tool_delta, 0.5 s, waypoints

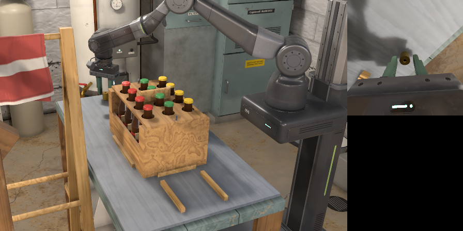R -257 694 1609, 0 100 0, -93 0 37, 38. Base. Camera 741, 1 44 90, 100 -3 0

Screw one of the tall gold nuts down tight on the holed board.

R500500515 B500500500
